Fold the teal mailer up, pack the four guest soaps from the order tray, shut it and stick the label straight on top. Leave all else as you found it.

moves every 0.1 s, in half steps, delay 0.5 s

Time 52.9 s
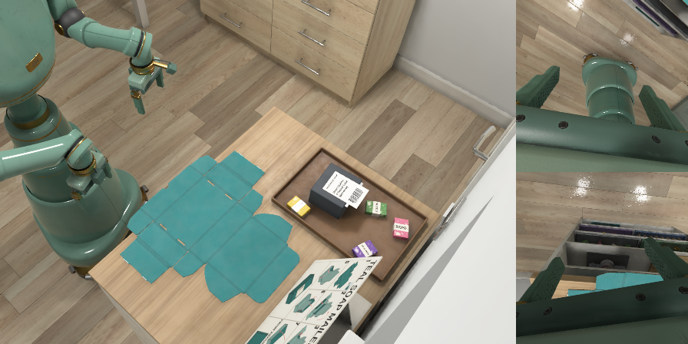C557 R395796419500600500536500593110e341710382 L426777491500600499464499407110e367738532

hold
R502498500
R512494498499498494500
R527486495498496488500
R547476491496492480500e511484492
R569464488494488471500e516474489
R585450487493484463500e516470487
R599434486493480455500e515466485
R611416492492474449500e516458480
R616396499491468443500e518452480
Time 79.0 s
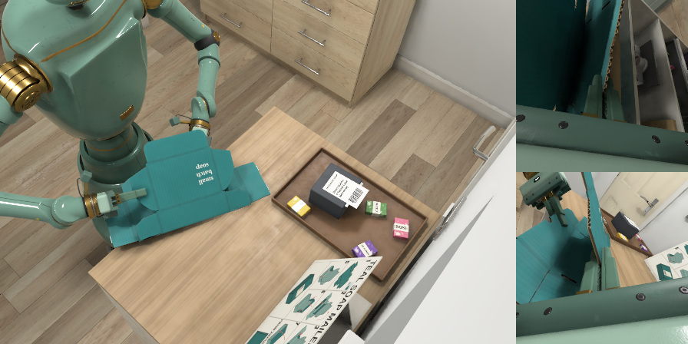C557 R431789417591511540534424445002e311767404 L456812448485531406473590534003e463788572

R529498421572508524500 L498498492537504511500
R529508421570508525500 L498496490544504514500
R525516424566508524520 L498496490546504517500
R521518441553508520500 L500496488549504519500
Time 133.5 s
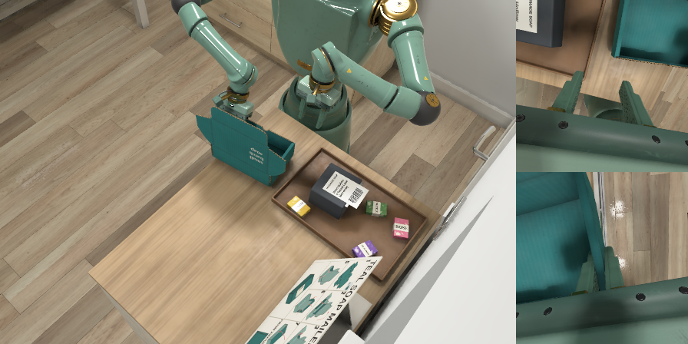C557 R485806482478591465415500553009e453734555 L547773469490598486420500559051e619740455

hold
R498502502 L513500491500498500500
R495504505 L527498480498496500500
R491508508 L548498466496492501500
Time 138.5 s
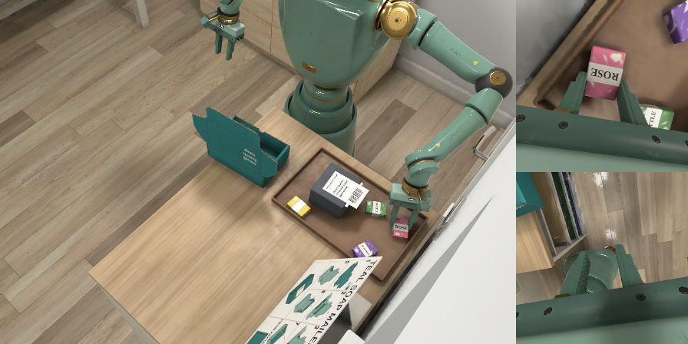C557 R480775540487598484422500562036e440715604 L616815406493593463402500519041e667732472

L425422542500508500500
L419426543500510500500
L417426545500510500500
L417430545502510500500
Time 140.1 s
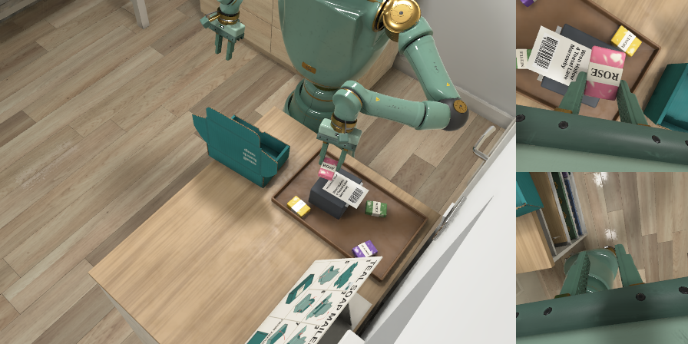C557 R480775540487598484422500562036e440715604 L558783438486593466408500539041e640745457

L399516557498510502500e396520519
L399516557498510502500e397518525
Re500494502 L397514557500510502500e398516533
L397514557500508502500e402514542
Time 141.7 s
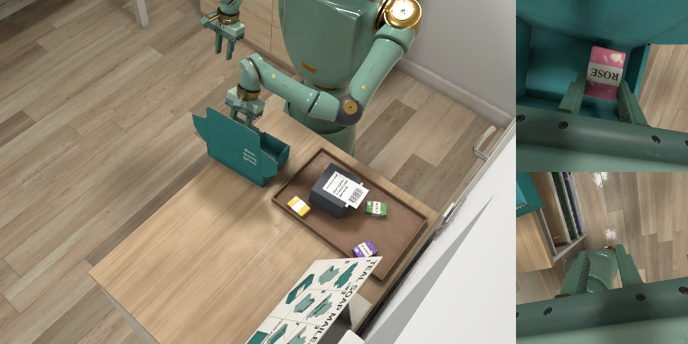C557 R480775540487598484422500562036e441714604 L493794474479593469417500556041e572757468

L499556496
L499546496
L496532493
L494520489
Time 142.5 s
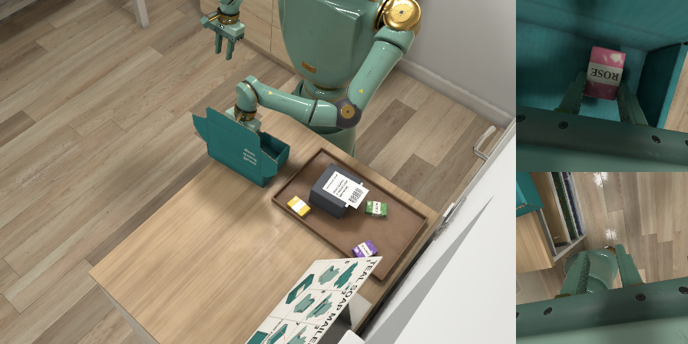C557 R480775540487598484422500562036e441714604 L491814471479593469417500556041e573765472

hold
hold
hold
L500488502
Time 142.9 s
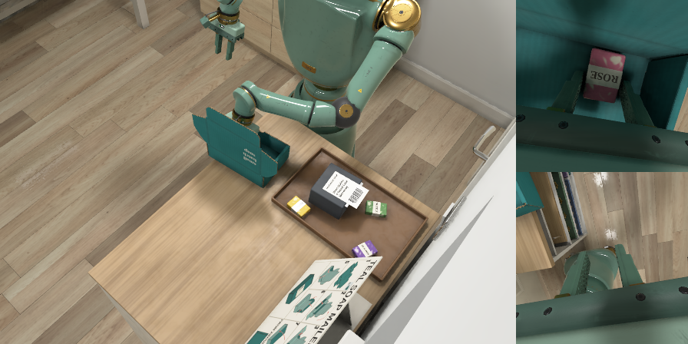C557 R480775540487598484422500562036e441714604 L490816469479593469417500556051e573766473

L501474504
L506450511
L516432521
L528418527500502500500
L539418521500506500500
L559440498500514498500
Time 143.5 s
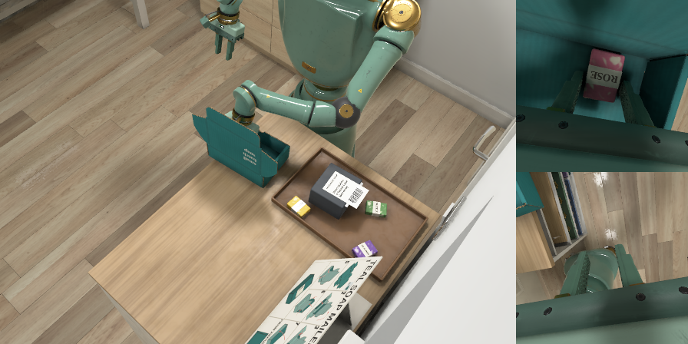C557 R480775540487598484422500562036e441714604 L490814469479593469417500556051e573766473

L578466472500520498500
L593484457501526496500
L600492451501530496503
L604494447501530496500
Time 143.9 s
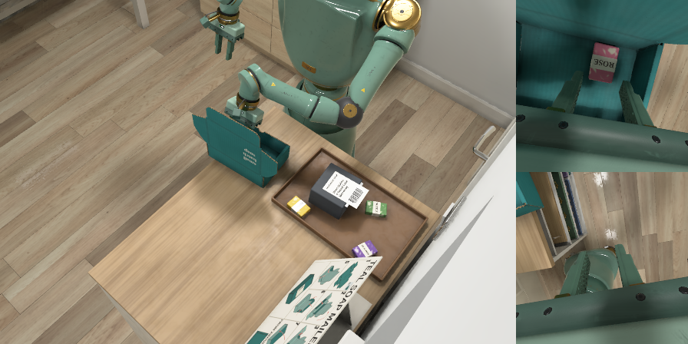C557 R480775540487598484422500562036e441714604 L494800473478593469418500557051e574762470

L604496447501530496500
L604496447501530496500
L604496447501532496500
L604496449501532496500
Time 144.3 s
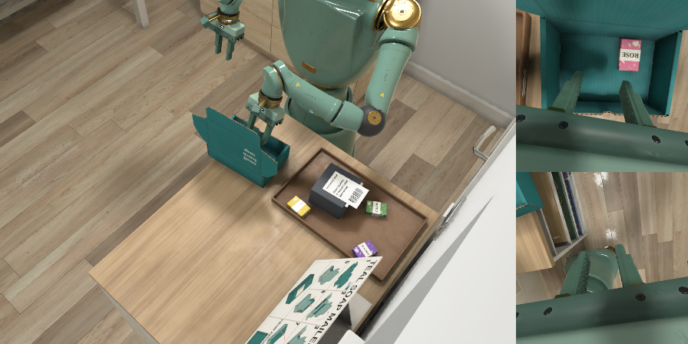C557 R480775539487598484422500562036e441714604 L510793467475593473428500570051e588760461

L604496449501530496500e615478514
L602496449501530496500
L600494449501530496500
L600494449499530496500
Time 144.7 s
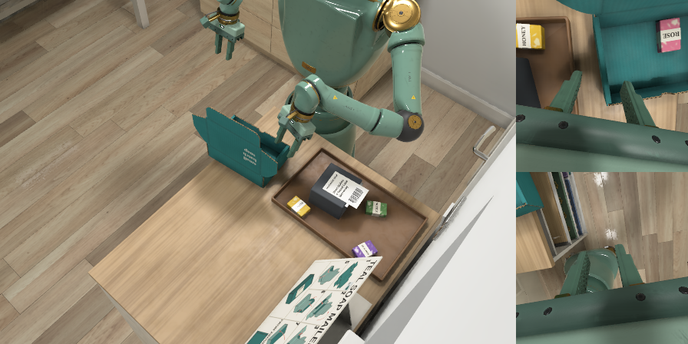C557 R480775540487598484422500562036e441714604 L532792456471594480446501584054e614758456

L602494449500530498503
L602496449502532498500
L600496449501532496500
L600498449501532496500
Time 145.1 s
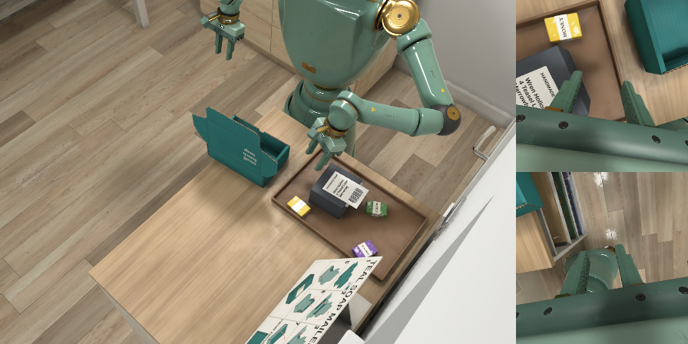C557 R480775540487598484422500562036e441714604 L553791445469594488466501594054e638753459

L600498449501530496500
L600502449502530498500
L595508453500530498500
L572534463500522498500
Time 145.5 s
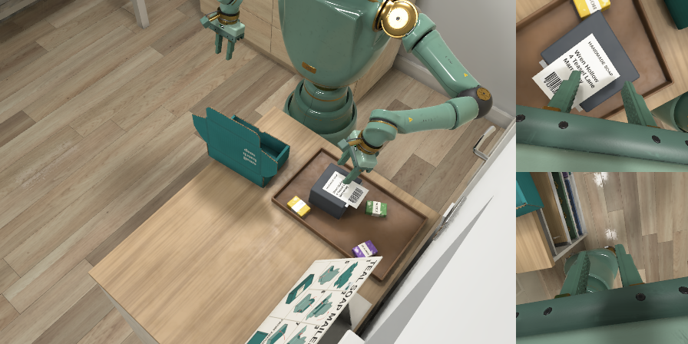C557 R480775540487598484422500562036e441714604 L574790434468595496488501599057e657742465

L545558479500514498500
L520562490
L505548497500502498500
L500526502
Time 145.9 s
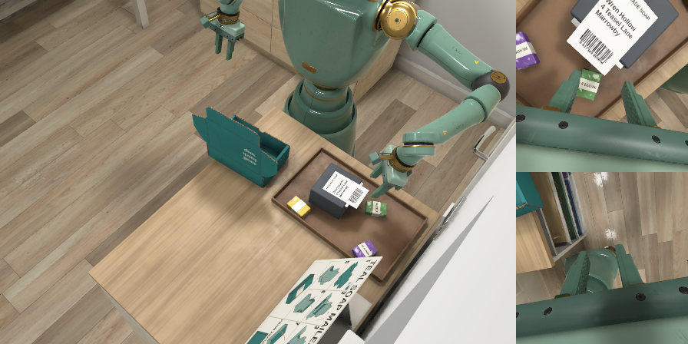C557 R480775540487598484422500562036e441714604 L596790423470595503510500600057e665733470

L500508502
hold
hold
L494512501
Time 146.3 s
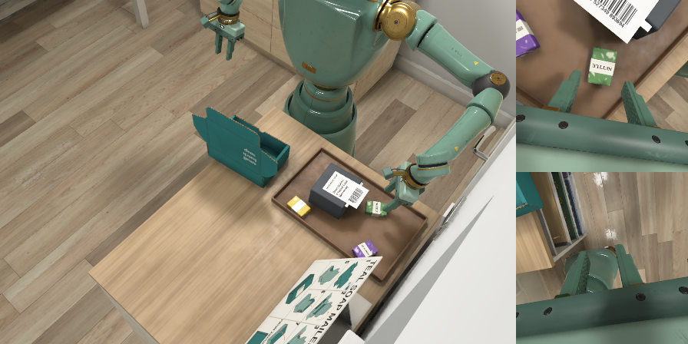C557 R480775540487598484422500562036e441714604 L604801419471595506519500598057e666733470

L488528502
L485542505
L483546505500498500500
L485540505
L490526502
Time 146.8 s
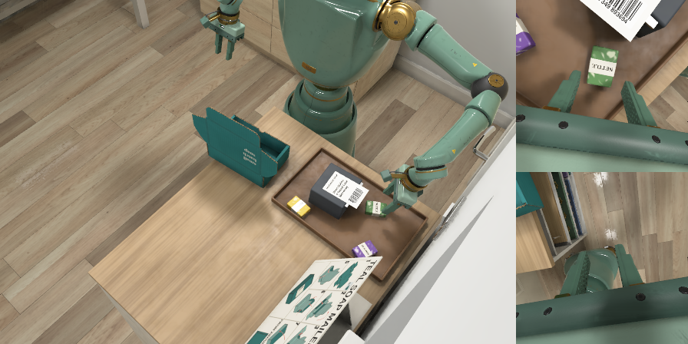C557 R480775540487598484422500562036e441714604 L604803419471596506519500598057e665735470

L496512501
hold
hold
L500500502498500500476
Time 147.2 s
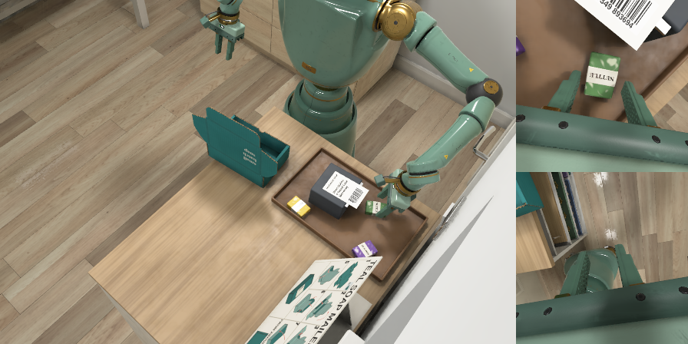C557 R480775540487598484422500562036e441714604 L601811420471596506518499598057e663740469

hold
L500500500500500500500
hold
hold
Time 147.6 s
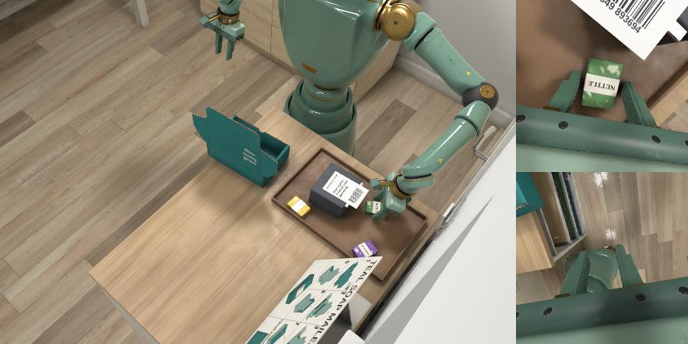C557 R480775540487598484422500562036e441714604 L600815420471596506518500598057e662743469

hold
L506486501
L515468501
L521448502
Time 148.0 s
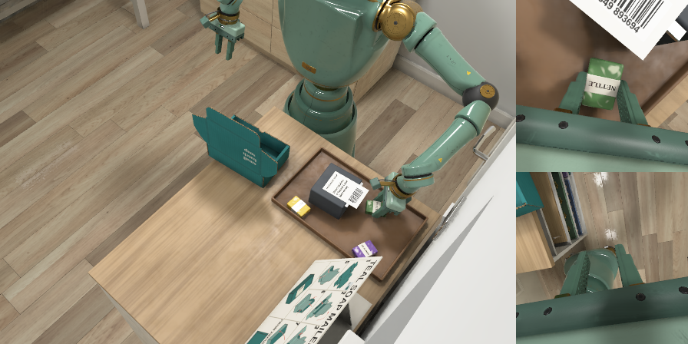C557 R480775540487598484422500562036e441714604 L600815420471596505518500598041e662742469

L523434504500498500500
L519426504500492500500
L510426508502488500500
L492430512502484500500
L475444517500480500500
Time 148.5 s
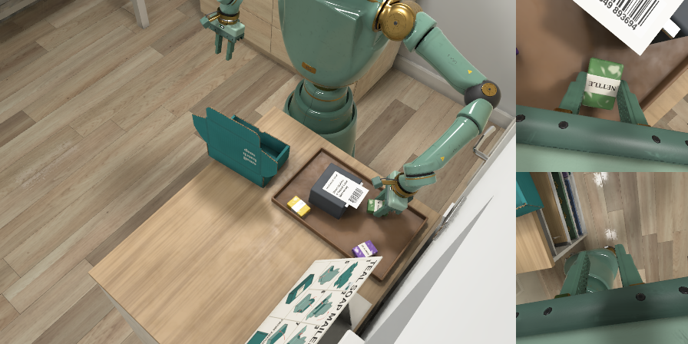C557 R480775539487598484422500562036e441714604 L601812420471596505518500598041e663740469

L444468527500476500500
L415486535500470502500
L398498541500468502500
L396498541500468502500
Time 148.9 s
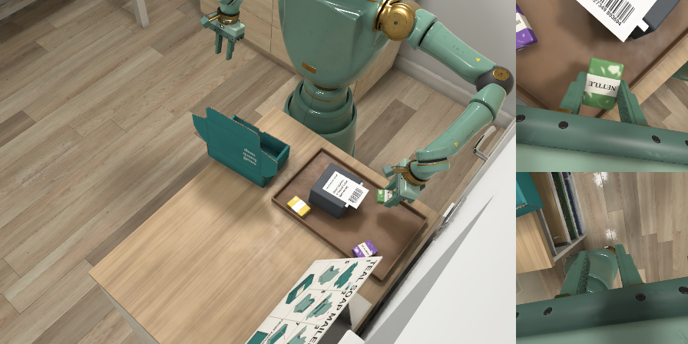C557 R480775540487598484422500562036e441714604 L605797421471596503513500599041e668729472

L396498541500466500500
L394498542500466502500
L394500542498466502500
L396500543500468502500
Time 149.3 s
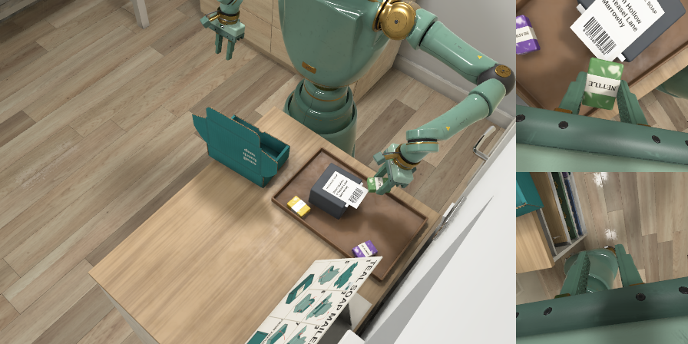C557 R480775540487598484422500562036e441714604 L594790426471596499495500600041e667730471

L396502543500468502500
L398504541500468502500
L396506541500466502500
L396506543500466502500
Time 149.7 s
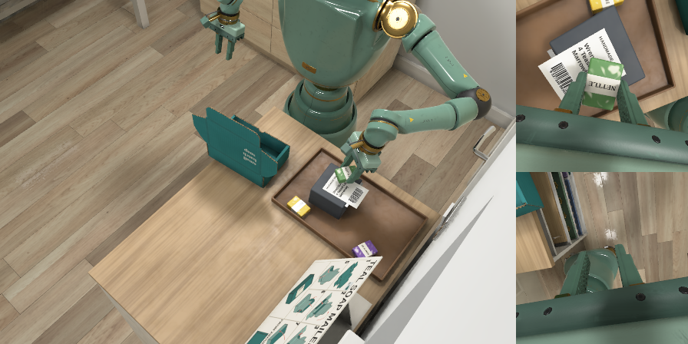C557 R480775540487598484422500562036e441714604 L571790435472596492471500596041e654745464

L398508543500468500500
L398508543500468500500
L398508543500468502500e382508511
L400506542500468502500e386506521
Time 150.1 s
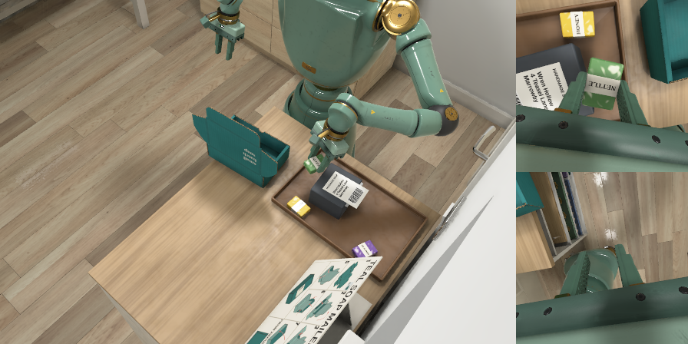C557 R480775540487598484422500562036e441714604 L549790444475596485450500587041e634754457

L421506534500474502500
L444504526500482502500
L472502514500490502500
hold
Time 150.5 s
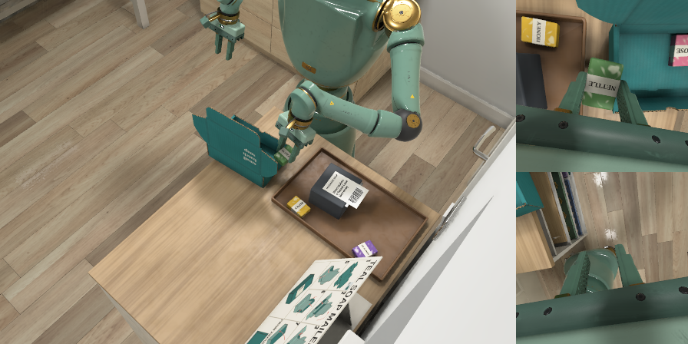C557 R480775540487598484422500562036e441714604 L527792453480596480431501572041e609756455

hold
L502500500
L500502500
L497516496
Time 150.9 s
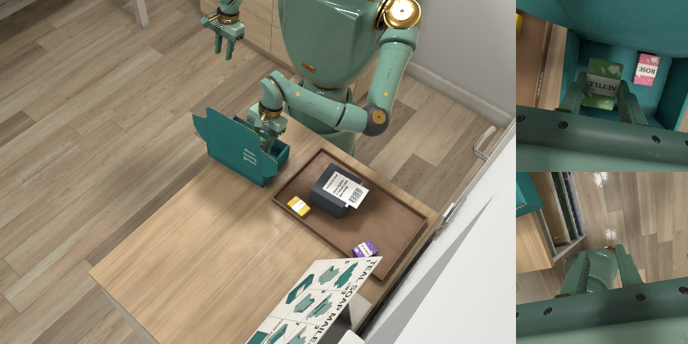C557 R479775540487598484422500562036e441714604 L510794460484596476418501558041e589757460

L494532491
L493552487
L493566487
L496566493
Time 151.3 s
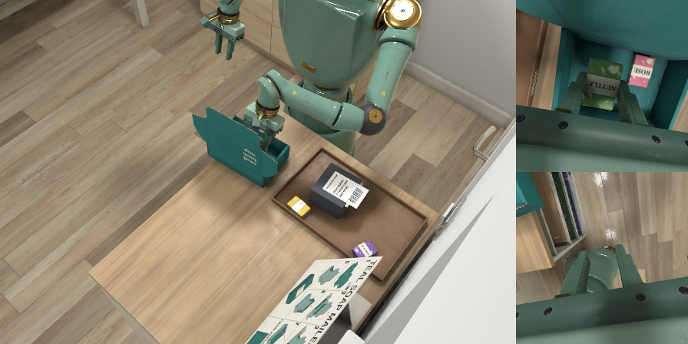C557 R480775540487598484422500562036e441714604 L509794460483596476417500556041e588757460

L499558496
L500544498
L497532495500500500500
L492518489
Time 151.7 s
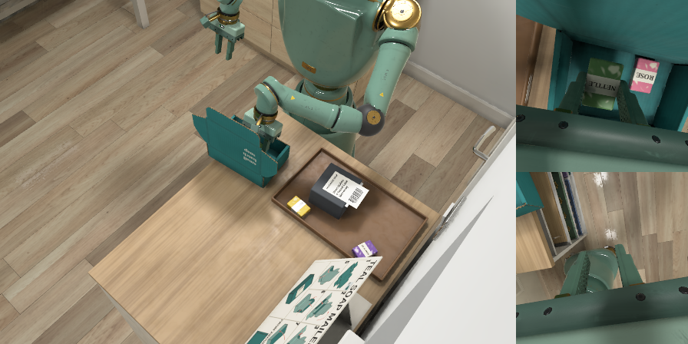C557 R480775540487598484422500562036e441714604 L508800459484596476417500556041e587760462

L491510487500500500515
L494502491500500500510
hold
hold
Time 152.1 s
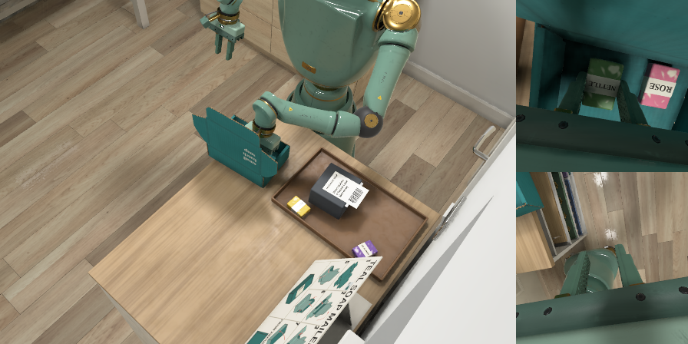C557 R480775540487598484422500562036e441714604 L507813457483596476417500556041e588766465

hold
hold
L500488500
L502472502
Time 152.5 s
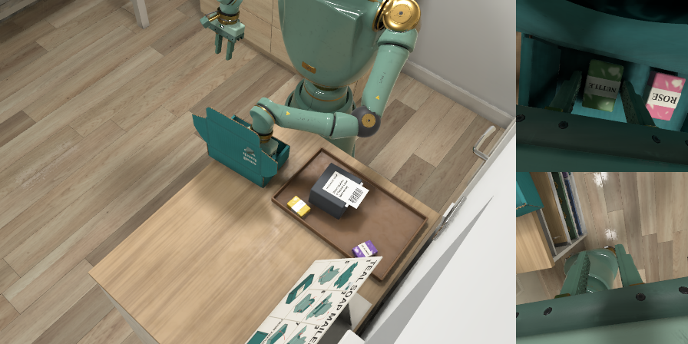C557 R480775540487598484422500562036e441714604 L505816455484596476417500556051e587767466

L509446513
L519426523
L524410528
L529406523500500500500
L544422493500504500500
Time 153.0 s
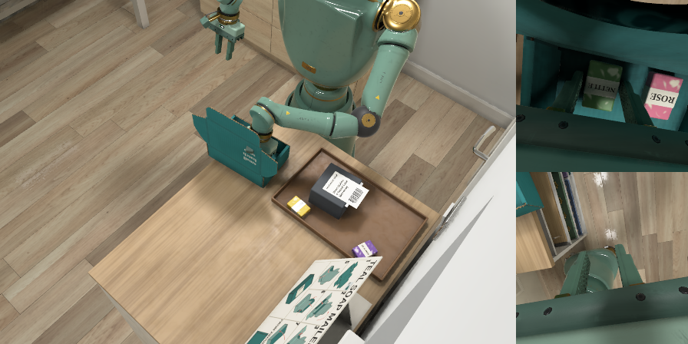C557 R480775540487598484422500562036e441714604 L505814455484596476417500556051e587766466

L559448460502510498500
L575472434502512498500
L584486422502512498503e589498484
L588490419502514498500e590498490
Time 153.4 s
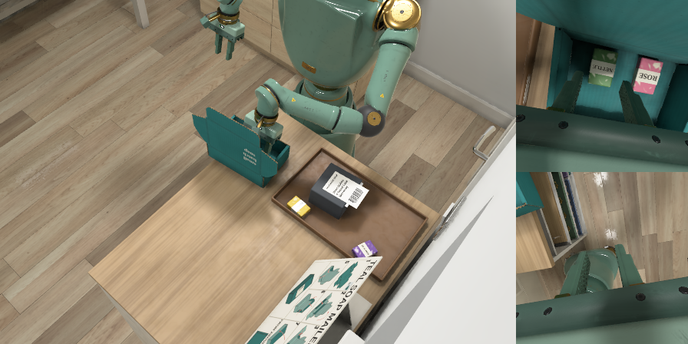C557 R480775540487598484422500562036e441714604 L509798459483596476418500557051e588761462

L588490421502514498500e587496495
L588490419502514498500
L588492419500514498500
L590490419500514498500
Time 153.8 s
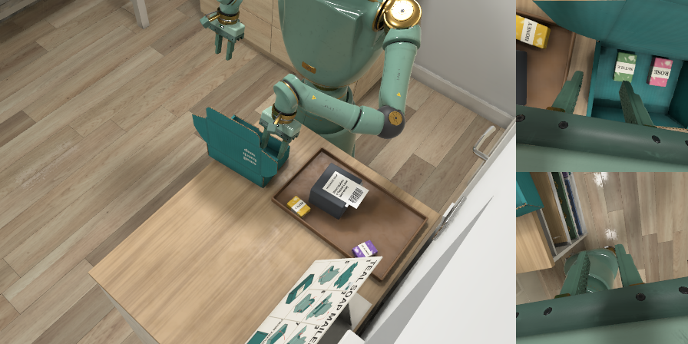C557 R480775539487598484422500562036e441714604 L522788450482596477422500562054e599754456

L588490421500514498500
L588490419502514498500
L586492420502514498503
L584500422500514498500
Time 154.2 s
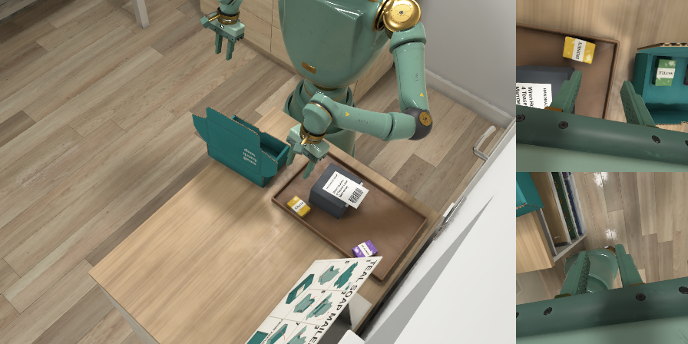C557 R480775540487598484422500562036e441714604 L540786433481596481429500570054e618754454

L583512424500514498500e524502509
L578534429500514498500
L574556432500514498500
L572566433500514498500
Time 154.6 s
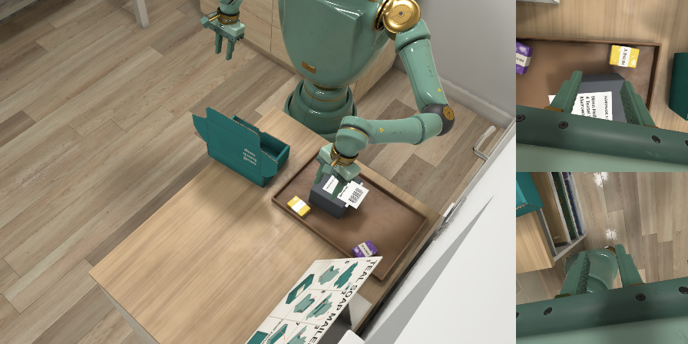C557 R480775540487598484422500562036e441714604 L559785415479596484436500577054e632750455

L567564438500514498500
L552552453500512498500
L535536469
L515516485498502498500
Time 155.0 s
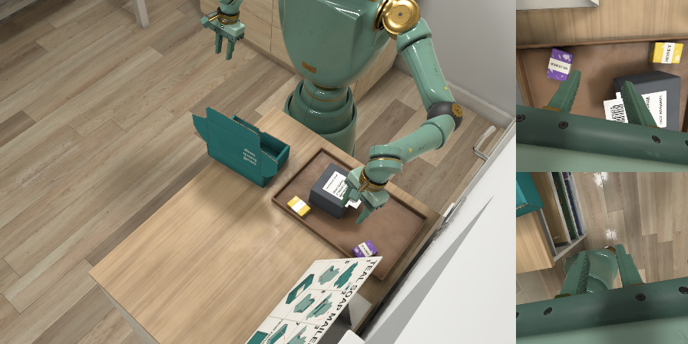C557 R480775540487598483422500562036e441714604 L576789400479597487445499584057e637750457

L503504495
hold
hold
hold
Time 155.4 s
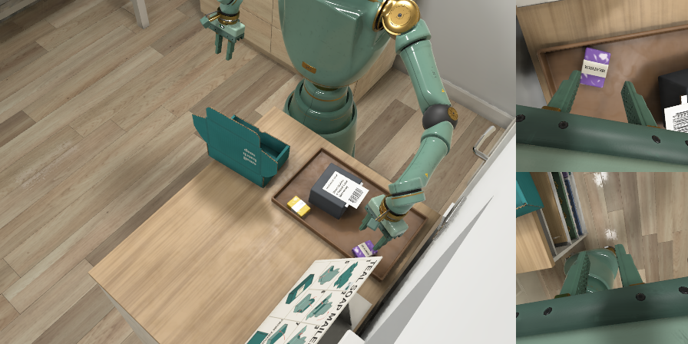C557 R480775539487598484422500562036e441714604 L589802388478597490453499588057e635753458

hold
L500498500
hold
hold
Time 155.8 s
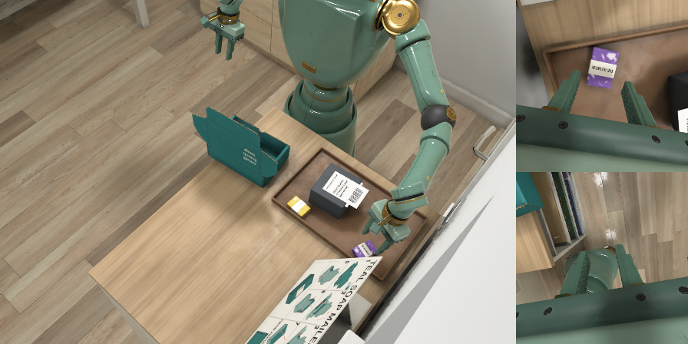C557 R480775540487598484422500562036e441714604 L590803386478597489453500588057e634753457

hold
L496512499
L489528498
L487542496
L487548495
L489540496
L491528498
L498512498
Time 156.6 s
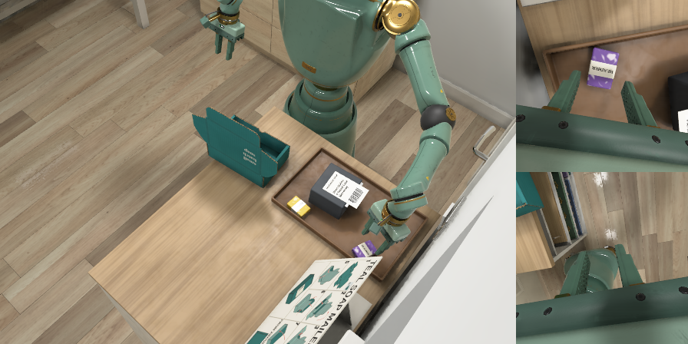C557 R480775540487598484422500562036e441714604 L589804386478597489453500588057e634753457

hold
hold
L502498502500500500476
L500500500
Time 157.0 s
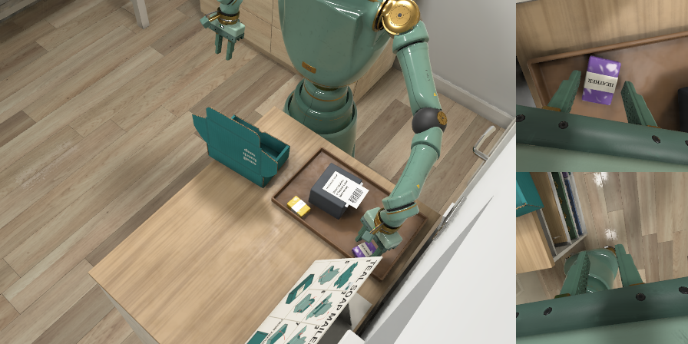C557 R480775540487598484422500562036e441714604 L586813385478597489453500589057e629757457

hold
hold
hold
hold
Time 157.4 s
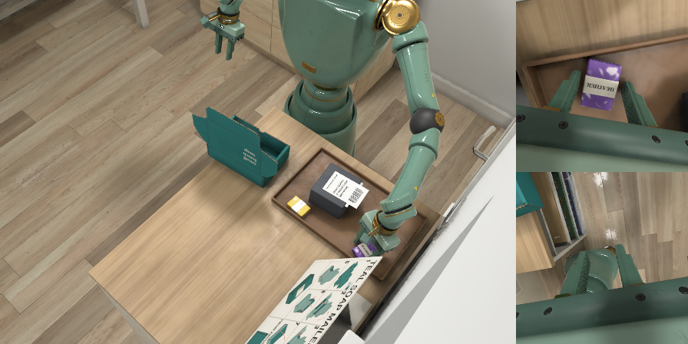C557 R480775540487598484422500562036e441714604 L586815385479597489453500588057e628757457

L505484503
L509464504
L509434504
L507412507
L498402511
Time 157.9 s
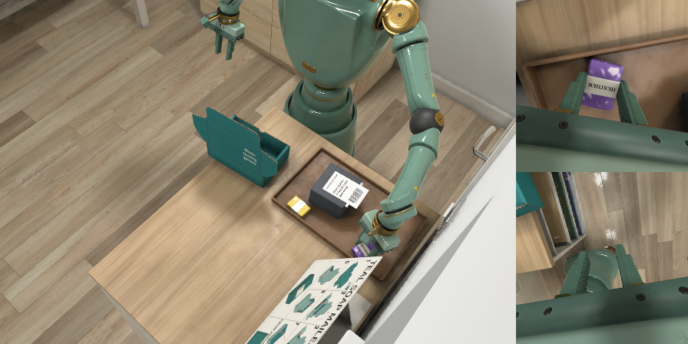C557 R480775540487598484422500562036e441714604 L586815385478597489453500588041e627757457

L484410520502498500500
L460440543500494500500
L436472568500490500500
L423494583502488500500
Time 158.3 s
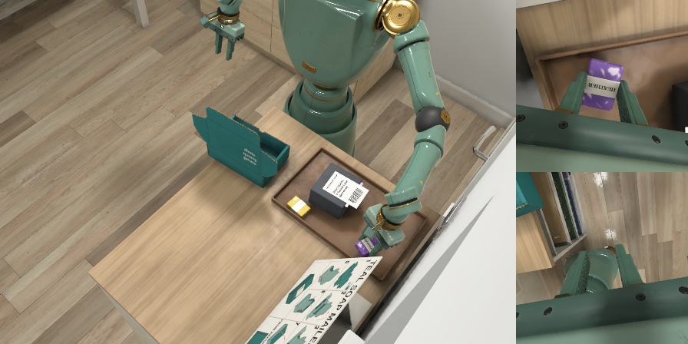C557 R480775540487598484422500562036e441714604 L587805386478597488453500588041e631755457

L419498584502488502490
L417500586502488502500
L417500586500488502500
L417498586500488502500
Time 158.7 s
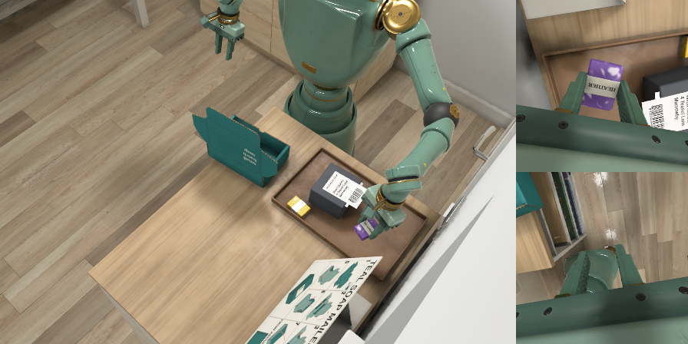C557 R480775540487598484422500562036e441714604 L582790392479597487451501587041e635750456

L417498586502488502500
L415500586502488502500
L417500586500488500500
L417500586500488500500
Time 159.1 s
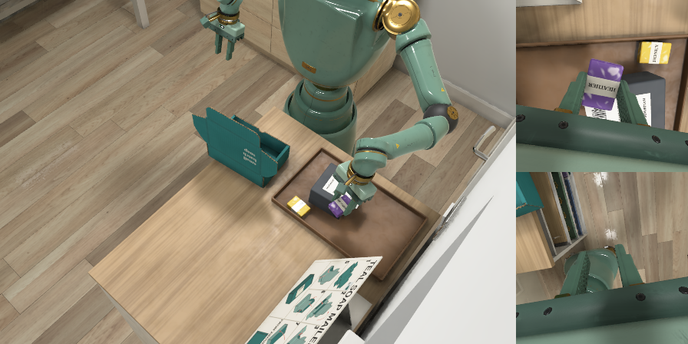C557 R480775540487598484422500562036e441714604 L565790410481597486443501582041e635752457

L419502586500488502500e428514498
L419504584502488502500e423514501
L419506586502488502500e417510504
L419506586500488500500
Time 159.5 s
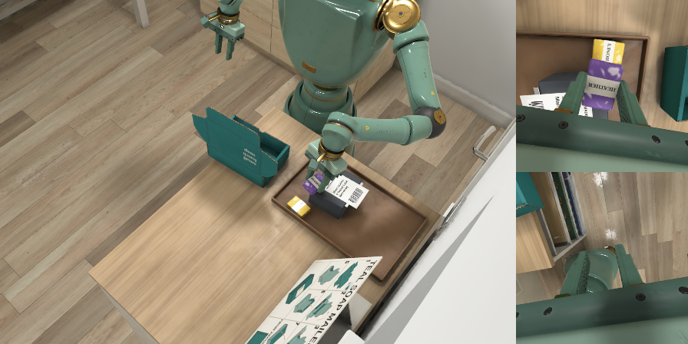C557 R480775540487598484422500562036e441714604 L548790427482597484435500576041e627754456

L421506585500488500500
L421504583500488502500
L421504583500490502500e407502527
L421504583500490502500e407502535
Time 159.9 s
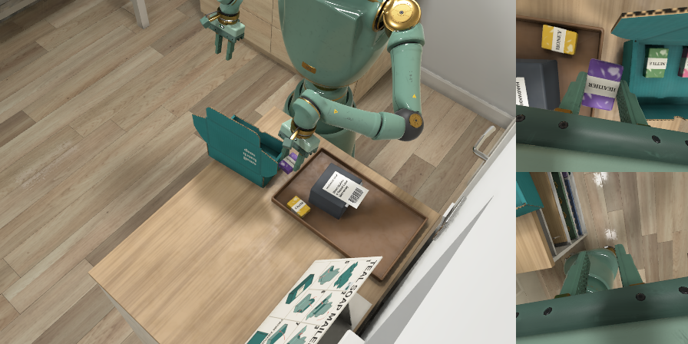C557 R480775540487598484422500562036e441714604 L531791445483597483429500570041e612756455

L423506583500488502500e410498540
L436504568500490502500
L455502550500494502500
L478500525
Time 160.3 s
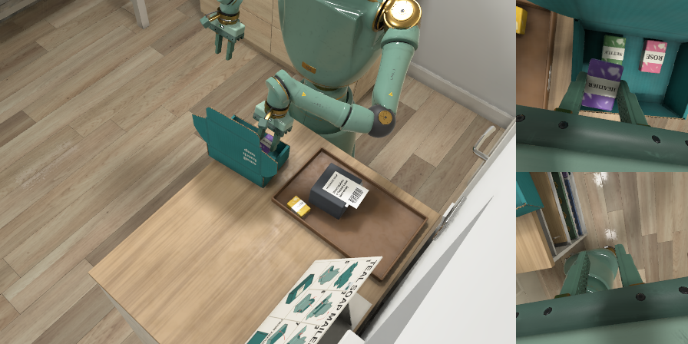C557 R480775540487598484422500562036e441714604 L514792463485597481423500563041e593756457

L494498509
hold
hold
L500514500
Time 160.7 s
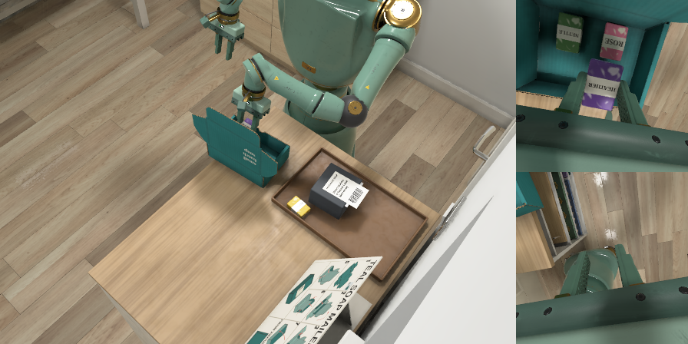C557 R479775540487598484422500562036e441714604 L499793479486597480418500557041e575755465

L502532502
L503552504500498500500
L502562502
L502564502
L502556502
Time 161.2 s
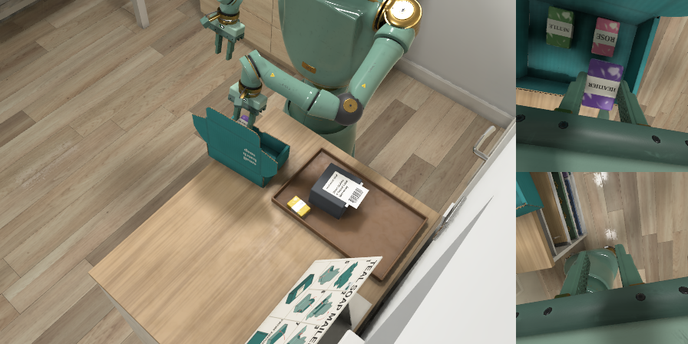C557 R480775540487598484422500562036e441714604 L497793481486597480418500557041e572755467

L500546500
L498534498
L497522495
L494512491500500500514
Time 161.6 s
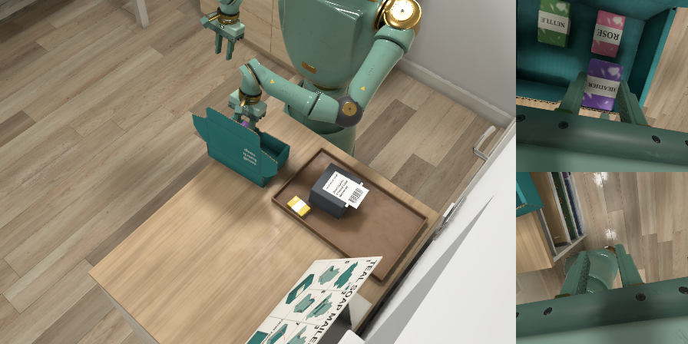C557 R480775540487598484422500562036e441714604 L497803481486597480417500556041e573761469

L496504493500500500510
hold
L500500500
hold
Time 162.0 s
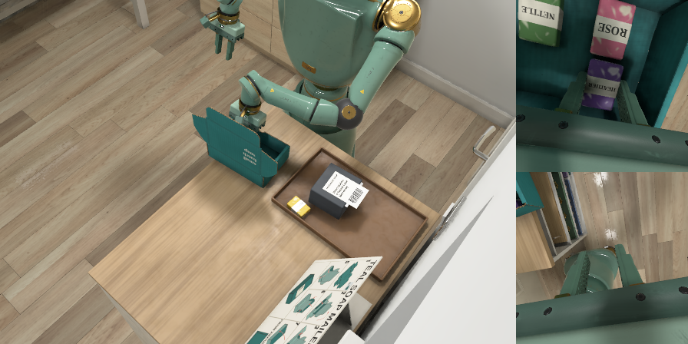C557 R480775540487598484422500562036e441714604 L497814481486597480417500556041e574766472

hold
hold
hold
hold
